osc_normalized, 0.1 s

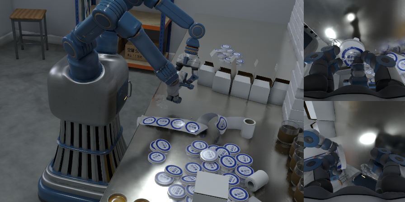R 478 -128 87, 22 70 -68, -22 -64 -73, 62, tips 0 -43 112, 15 41 114, -15 41 114. L 487 -77 118, -10 -29 -95, 95 -31 0, 41, tips 0 26 116, 17 -38 118, -17 -38 118. Camera 639 -1519 803, -17 85 -49, 97 23 6

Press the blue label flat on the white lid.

[-0.001, -0.007, 0.002, 0.000, 0.000, 0.000, -0.08, 0.000, 0.000, 0.000, 0.000, 0.000, 0.000, 0.000, 0.000, 0.000, 0.000, 0.000, 0.000, 0.000, 0.000, 0.000, 0.54, 0.000, 0.000, 0.000, 0.000, 0.000, 0.000, 0.000, 0.000, 0.000]
